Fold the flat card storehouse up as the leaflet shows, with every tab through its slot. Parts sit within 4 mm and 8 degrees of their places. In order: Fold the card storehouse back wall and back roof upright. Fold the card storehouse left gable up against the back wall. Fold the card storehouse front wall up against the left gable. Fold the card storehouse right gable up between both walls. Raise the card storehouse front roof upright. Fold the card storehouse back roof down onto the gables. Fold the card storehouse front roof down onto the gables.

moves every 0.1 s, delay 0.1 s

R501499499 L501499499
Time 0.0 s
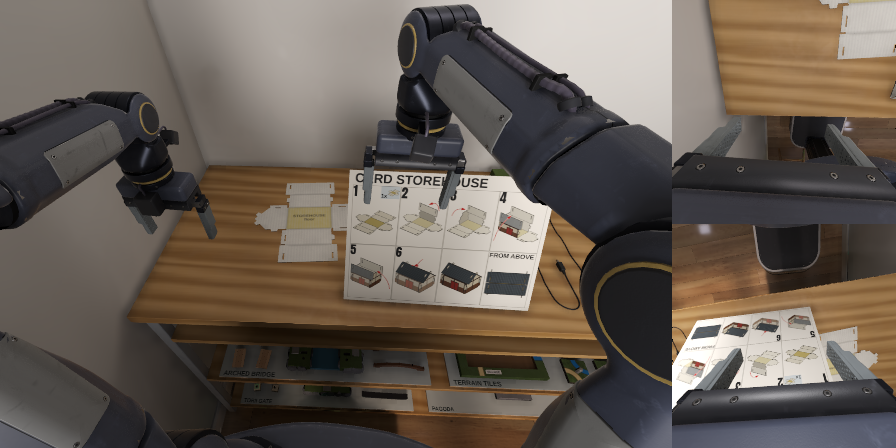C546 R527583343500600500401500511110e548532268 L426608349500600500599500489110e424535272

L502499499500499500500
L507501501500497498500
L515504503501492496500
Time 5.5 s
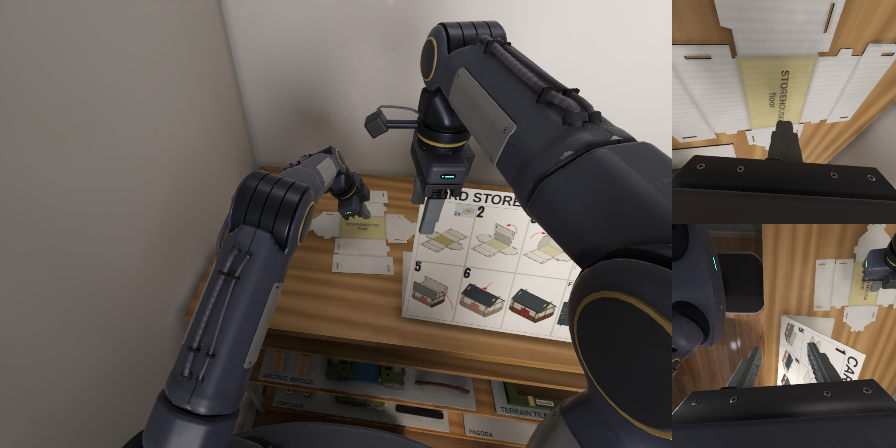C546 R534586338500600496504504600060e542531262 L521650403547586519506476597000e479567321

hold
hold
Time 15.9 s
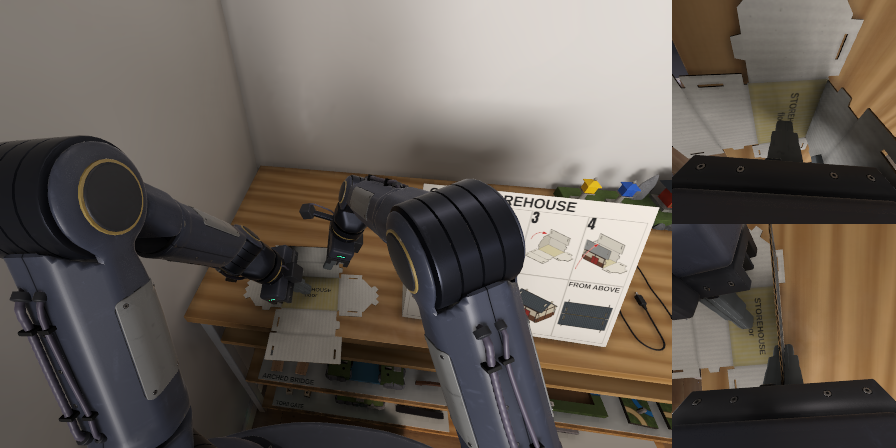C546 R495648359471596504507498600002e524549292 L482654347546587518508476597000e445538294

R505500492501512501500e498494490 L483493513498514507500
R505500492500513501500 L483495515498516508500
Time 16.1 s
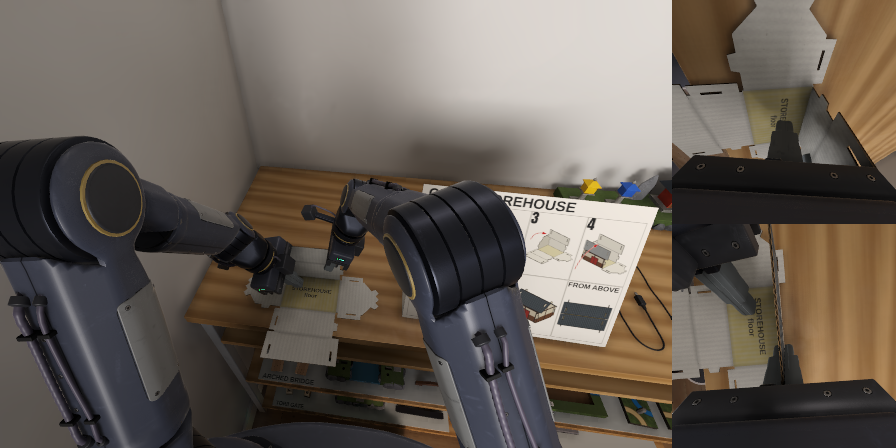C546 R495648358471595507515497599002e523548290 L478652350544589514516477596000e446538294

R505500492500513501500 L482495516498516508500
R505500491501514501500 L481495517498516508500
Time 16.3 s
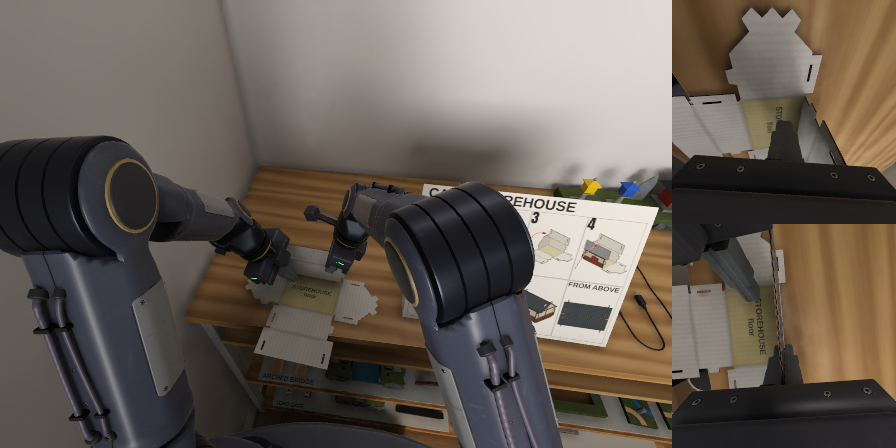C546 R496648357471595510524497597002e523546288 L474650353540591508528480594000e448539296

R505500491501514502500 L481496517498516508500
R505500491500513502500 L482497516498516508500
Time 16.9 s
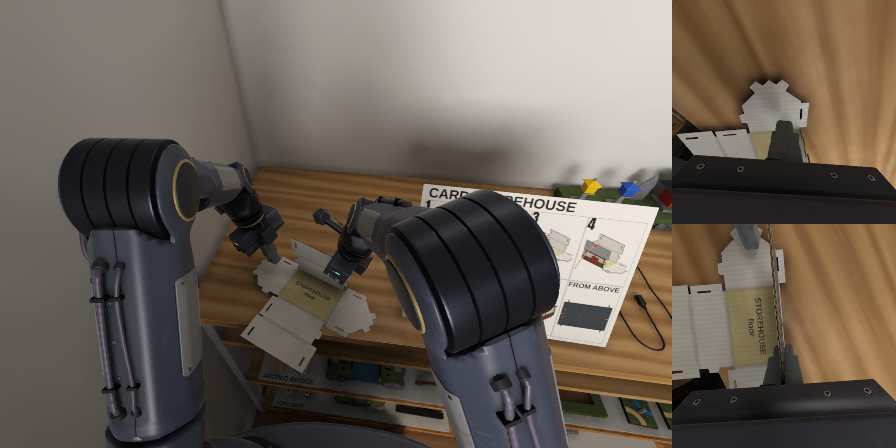C546 R499647352473594519550497586002e522542280 L462649365523597493559491580000e453545306

R504501493500510501500 L479510521505501515500
L482509517505500513500
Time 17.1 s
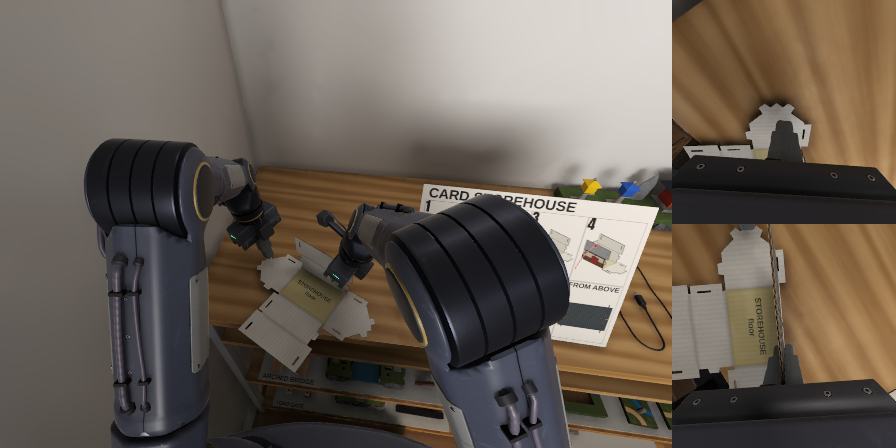C546 R500647351474594522558497582002e521541278 L457650370513599496562495579000e456547308

L487506513504499510500
L493503506503499506500
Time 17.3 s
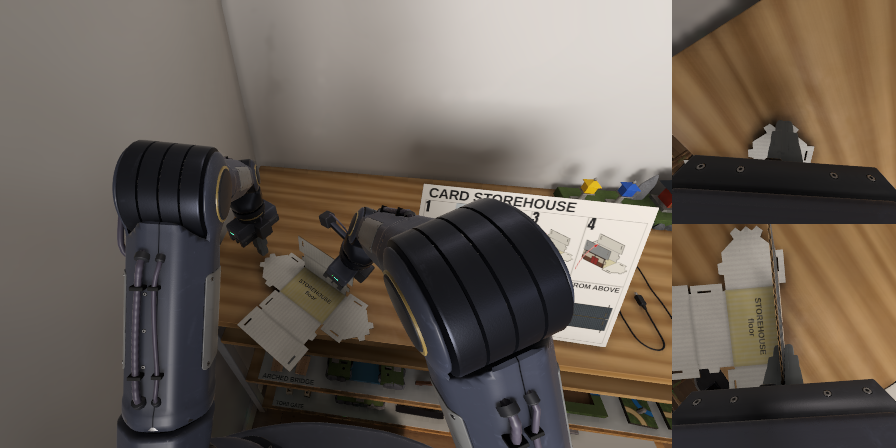C546 R500647350474594524562497579002e521541277 L453653374503600499562499578000e460549310

hold
hold
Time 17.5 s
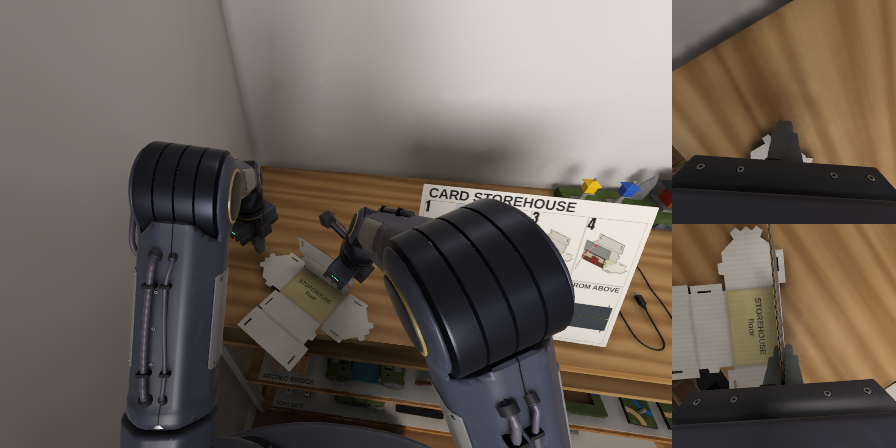C546 R500647350474594524562497579002e521541277 L451654376498600501562500579000e462550311

L501499499
hold
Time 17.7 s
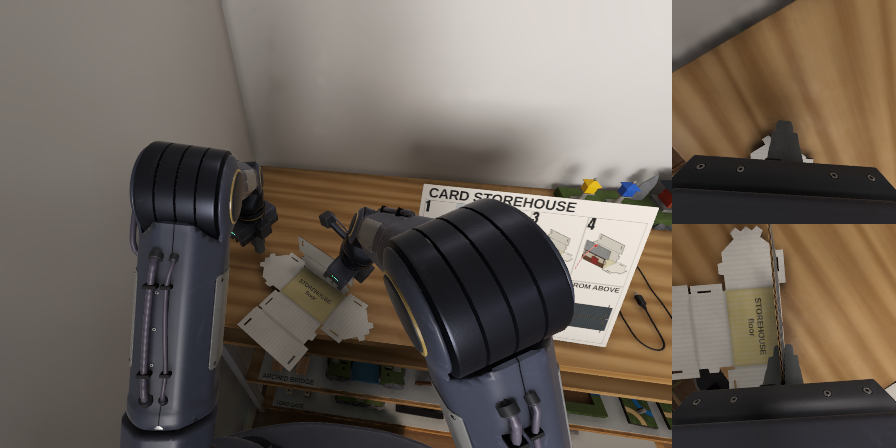C546 R500647350474594524562497579002e521541277 L451654376498600502562500579000e462550311

hold
hold
L502500499
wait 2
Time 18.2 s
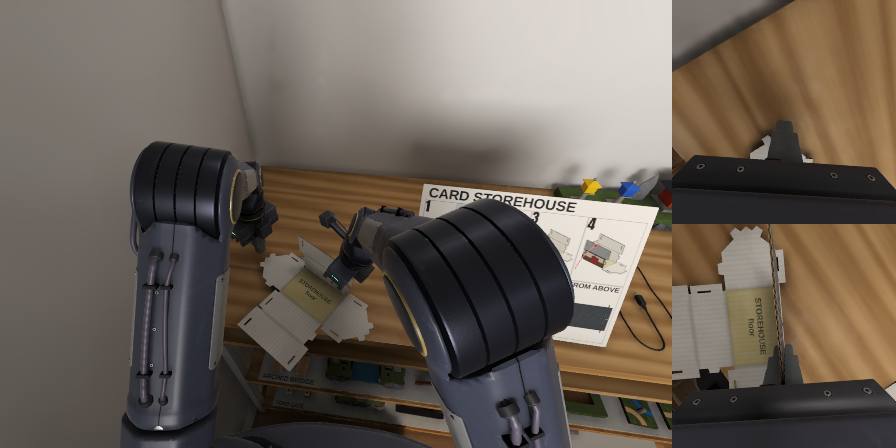C546 R500647350474594524562497579002e521541277 L451654376498600502562500579000e462550311

hold
L502509498
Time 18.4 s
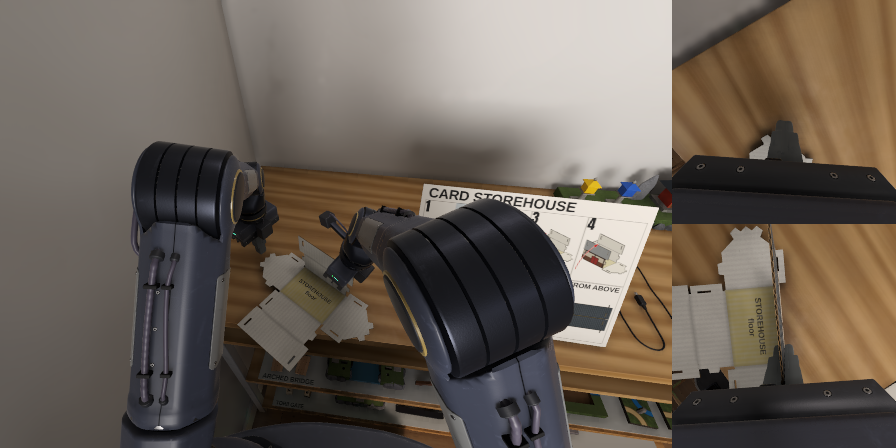C546 R500647350474594524562497579002e521541277 L451654376498600502562500579000e462550311

L504518497
L506515497
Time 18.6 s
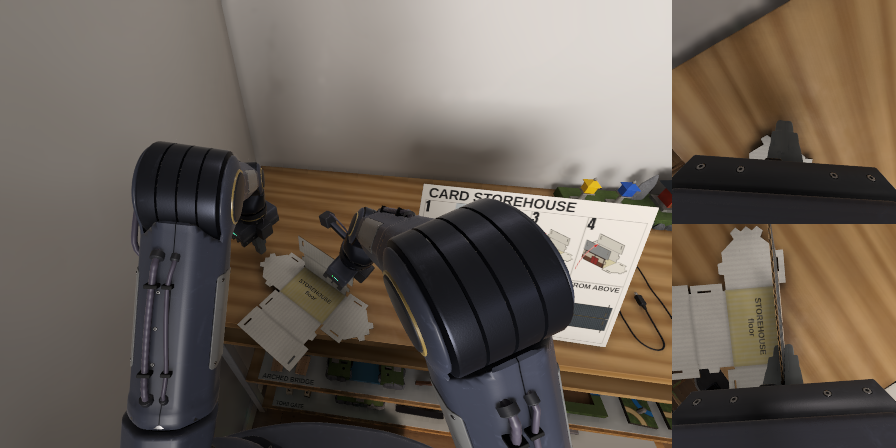C546 R500647350474594524562497579002e521541277 L452655376498600502562500579000e462550312

L506504497500500499500
L504494496499500499500
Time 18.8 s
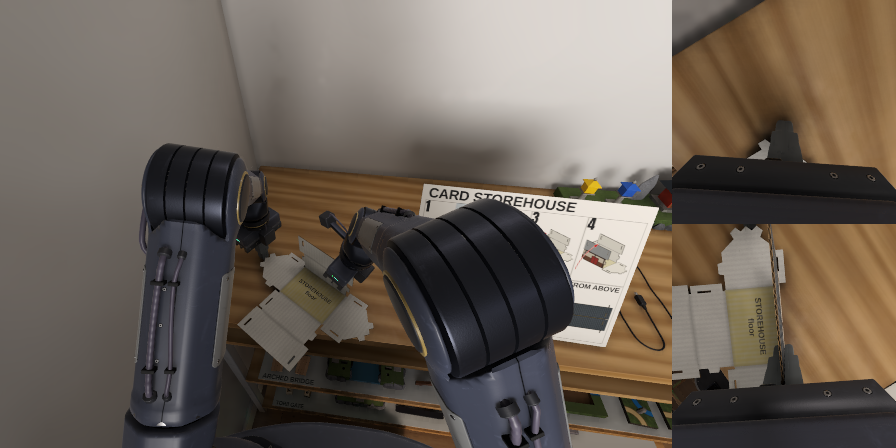C546 R500647350474594524562497579002e521541277 L453659375498600501562500579000e463552313

L502488497498500498500
R500501498499500500500 L503484497497500496500
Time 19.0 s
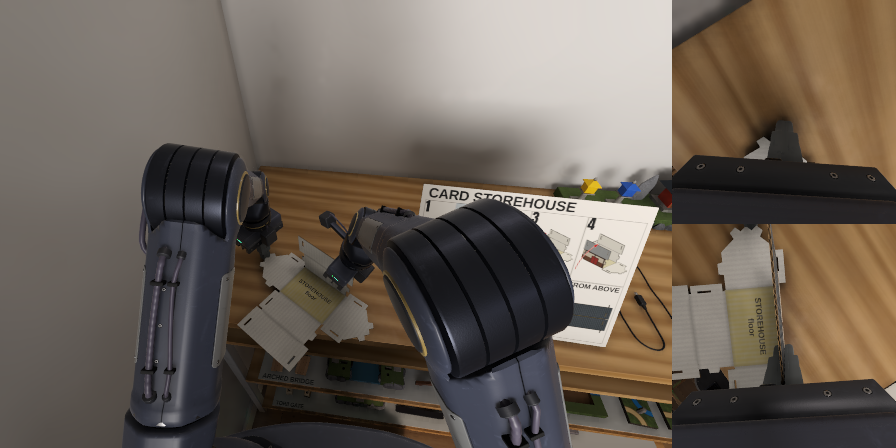C546 R500647350474594524562497579002e521541277 L454658374499600501562500579000e463551313

R500501499499500499500 L505481496496500494500
R499502499498500498500 L507479494494500492500
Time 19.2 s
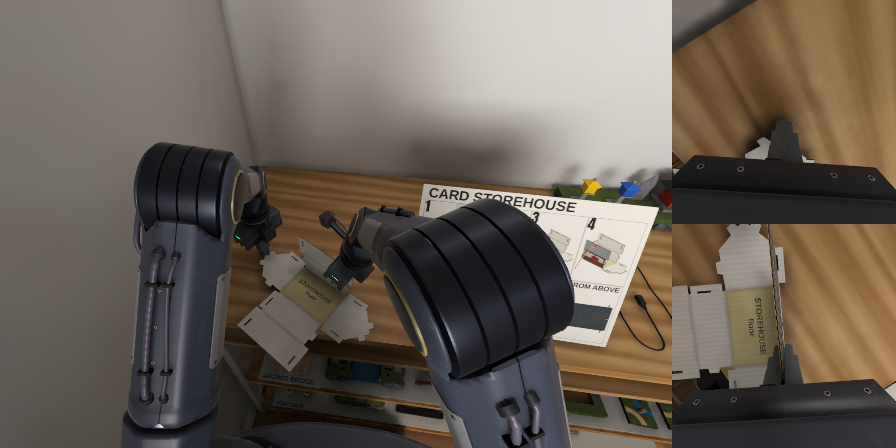C546 R500647350474594523562497579002e521541277 L454655374501600499562500579000e461550312

L509479492493500491500
R499502499499500498500 L512481490492500490500
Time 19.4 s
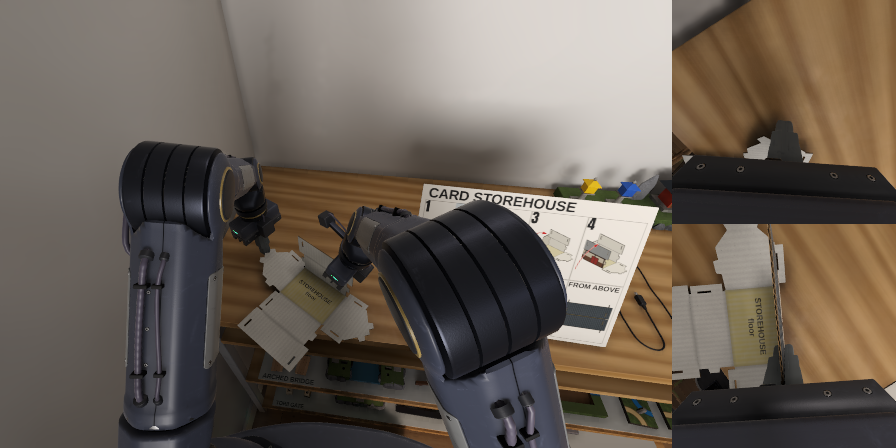C546 R500647350476594522562497579002e520542277 L455651373507600495562500579000e459549311

R500502500499500499500 L515483488492500489500
R500502500498500499500 L518486486491500489500
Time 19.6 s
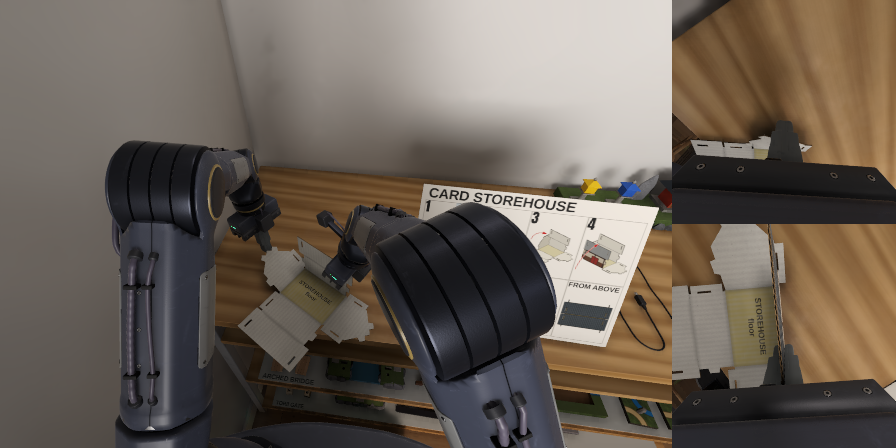C546 R500648350477595522562497579002e518542277 L457647371514598489562500579000e456549311

R500501500499500499500 L521490486491500489500e498503503
L524496487492500490500
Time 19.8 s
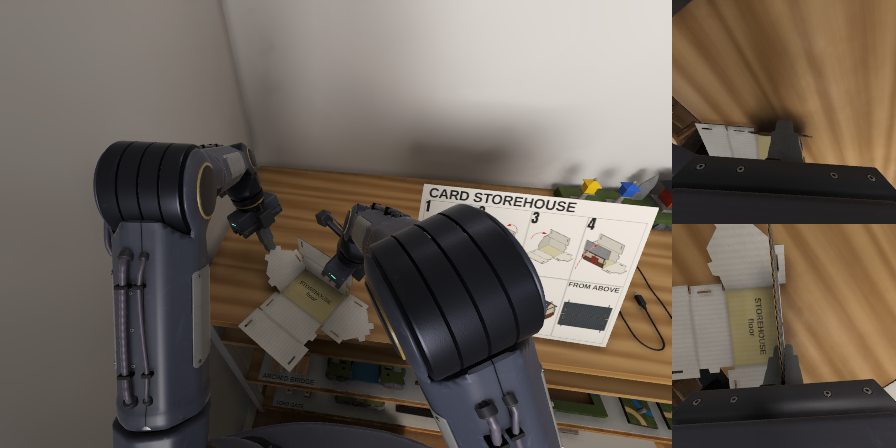C546 R500648350478595520562498579002e518543277 L461644369522596483561500579000e454549311

R500501499500500500500 L525499487493500491500
L522501488493500492500
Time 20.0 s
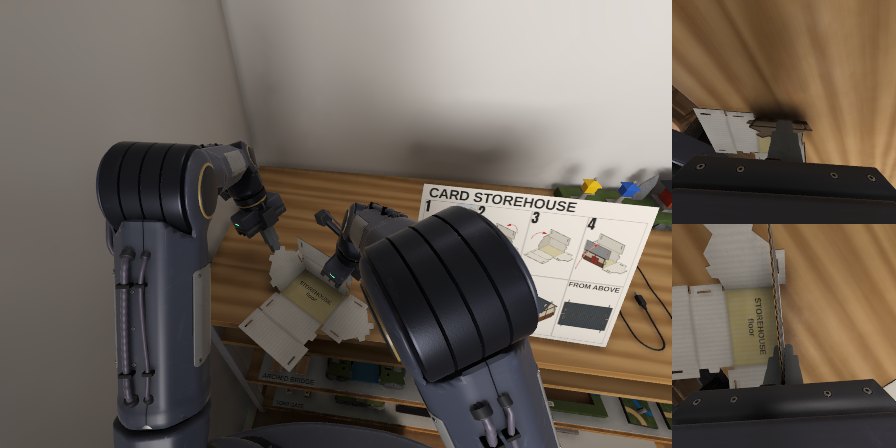C546 R500648350479596520562497579002e517543277 L466643366529593478562500579000e455549311

L518501490495500493500
L513500492497500496500
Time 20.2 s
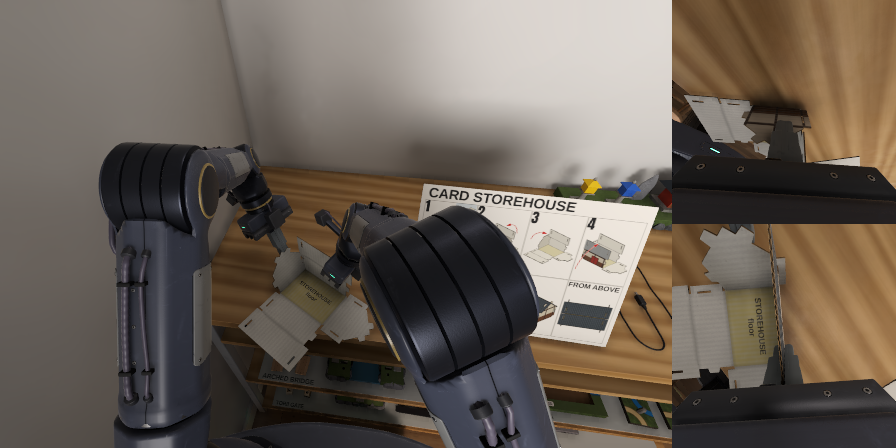C546 R500648350478596520562498578002e517543277 L470643364534590473562500579000e454550312

L509499493
L506499494
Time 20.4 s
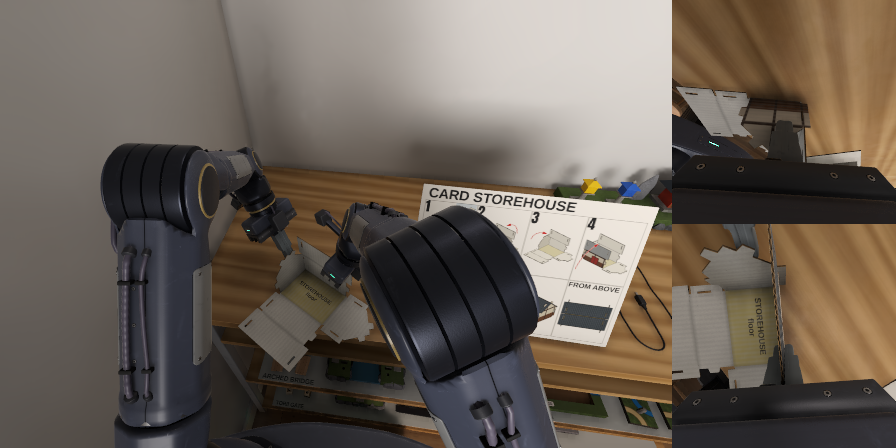C546 R500648350478596520562498578002e517543277 L473643362537588471562500579000e454550313

L503500497
L498500501
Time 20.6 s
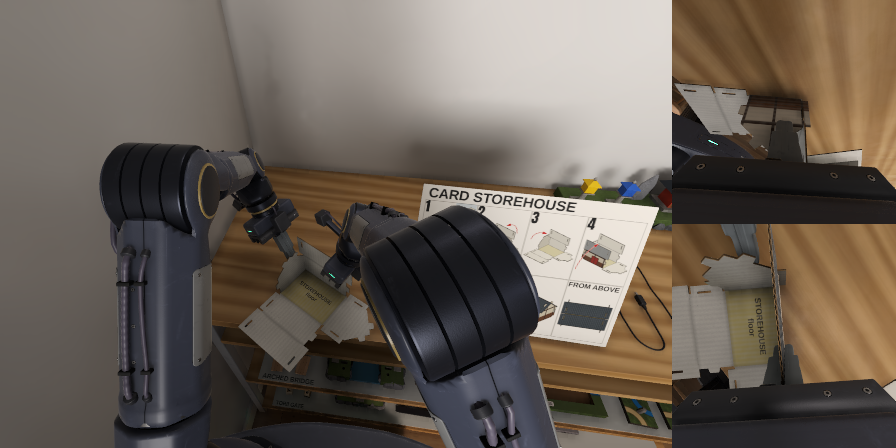C546 R500648350478596520562498579002e517543277 L474643361537588471561500579000e455550312

L493500505
L493500505
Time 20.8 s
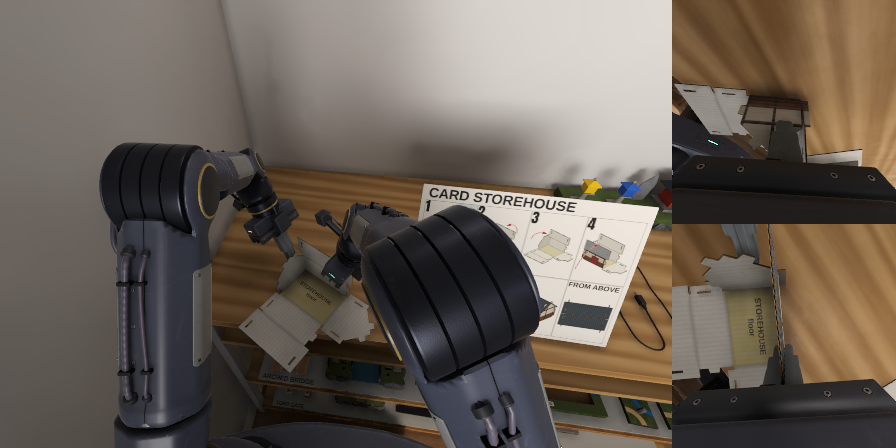C546 R500648350478596520562498579002e517543277 L474643362537588470562500579000e454550312

hold
hold
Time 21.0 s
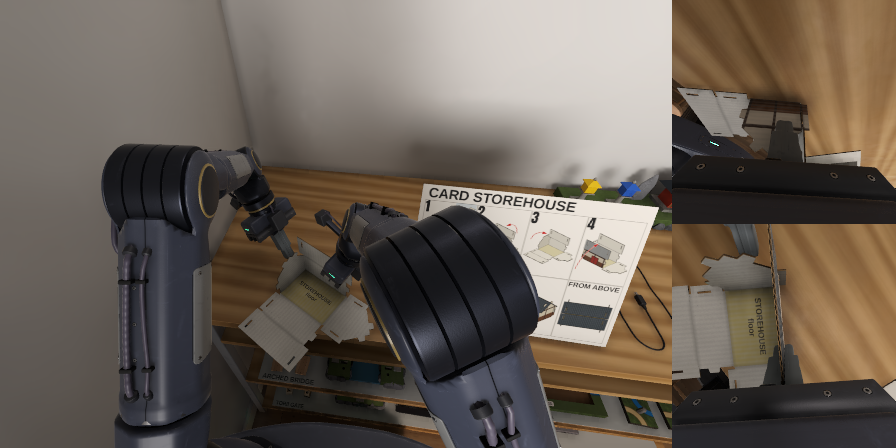C546 R500648350478596520562498578002e517543277 L472643363537588470562500579000e454551313

hold
L490498491503500501540
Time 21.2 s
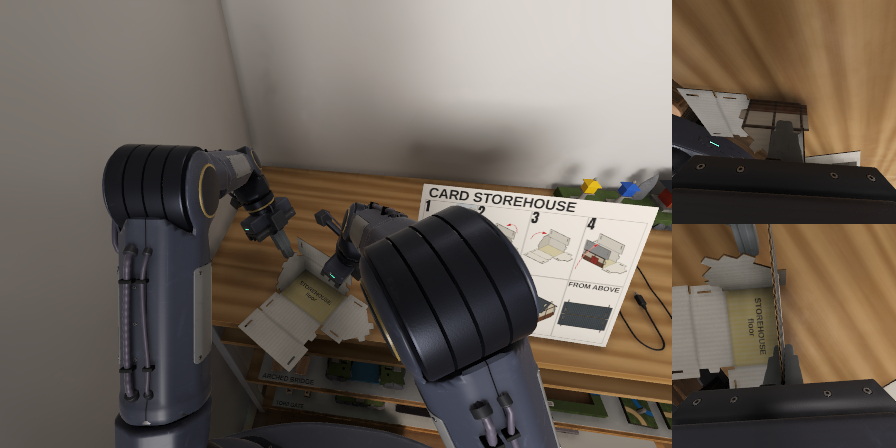C546 R500648350478596520562498578002e517543277 L472644363537588470562500579000e454551313

L479497481506500503540
L469496470509500505540
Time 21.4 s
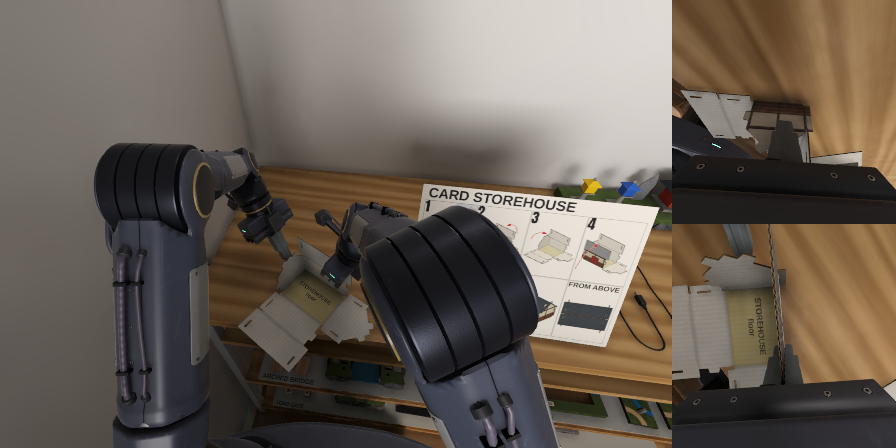C546 R500648350478596520562498578002e517543277 L469643361536589473562499579000e453550312

L467499463510500507540
L475505458513499507540
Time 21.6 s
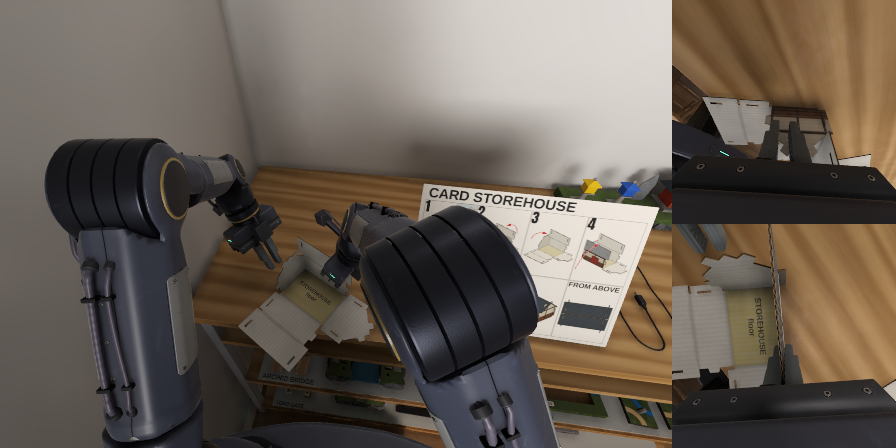C546 R500648350479596520562498578002e517543277 L463643355533592479562496579019e450544305

L485512454515498507540
R500501499 L493517452516498508539
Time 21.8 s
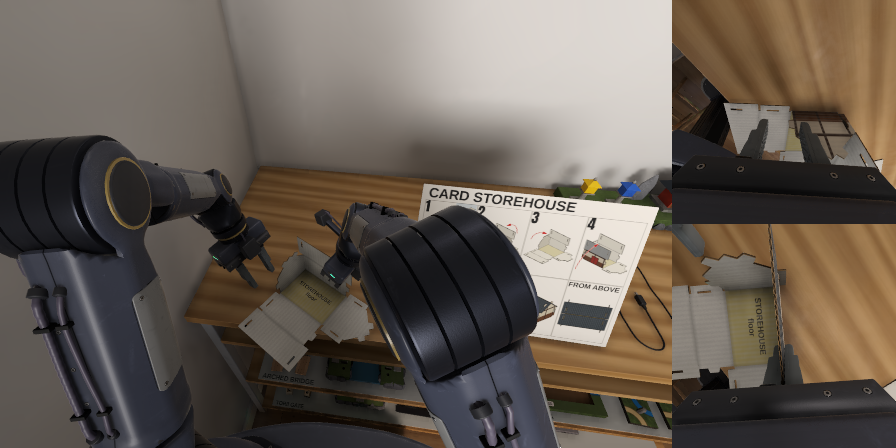C546 R500648350479596520562498578002e517543277 L458644346529595489561491579048e446539296

L498520453515499508500
L506523461513499507500
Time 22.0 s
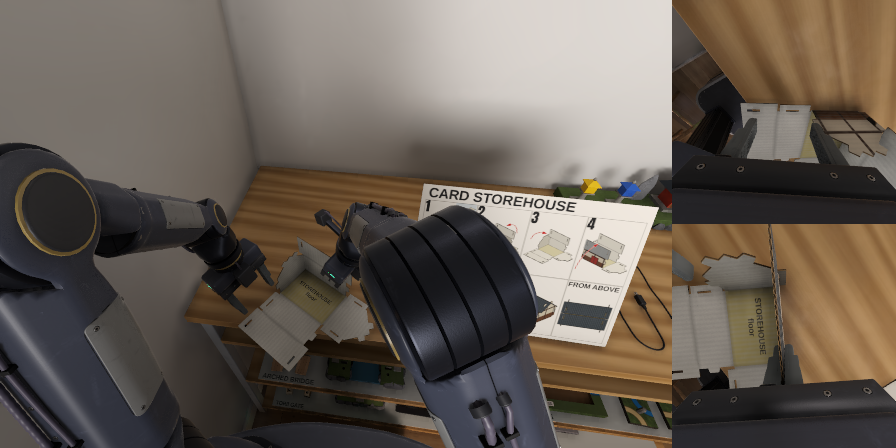C546 R500648351479596520562498578002e517543277 L457649336523597500561485578076e442534285

L513526469511498507500
L517525480508498506500
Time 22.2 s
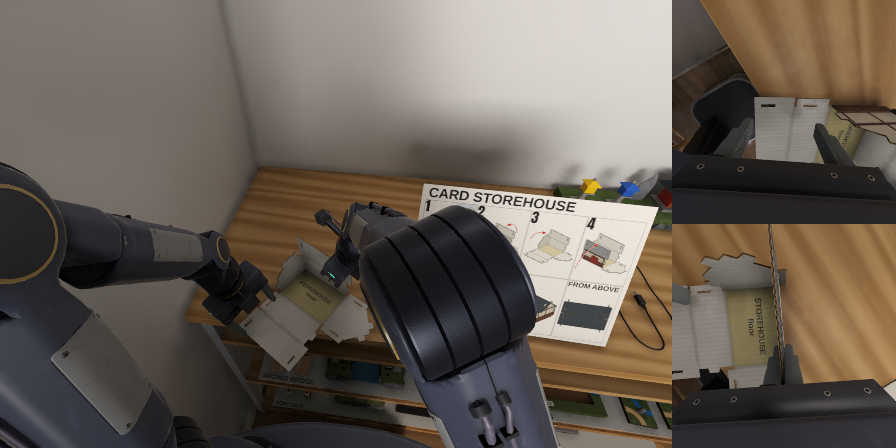C546 R500648351479596520562498578002e517543278 L458654329519598509561481577079e440532279

L517520490505499504500
L513511499503499502500
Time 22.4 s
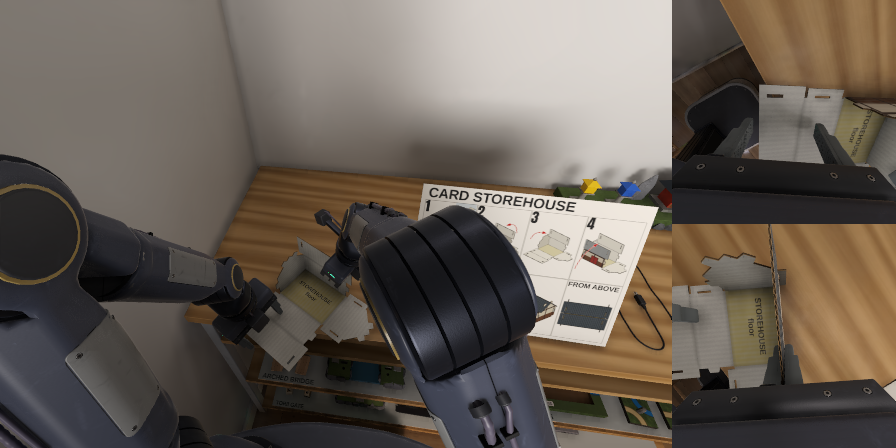C546 R500648351479596520562498578002e517543278 L462659325515598515561480577079e444532280

L508502503
L504491504500500500500
